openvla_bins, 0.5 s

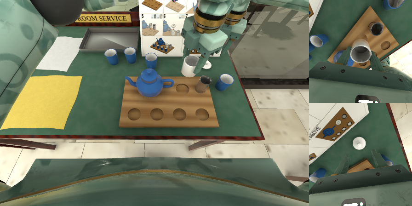R 261 -231 509, 1 47 88, 92 35 -19, 64. L 123 -133 392, -1 45 89, 50 78 -39, 54. Base. Head 0 63. Camera 1271, 0 -45 -89

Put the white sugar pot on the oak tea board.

129 136 155 129 130 132 148 129 156 179 128 128 128 115 128 128 128 128 128
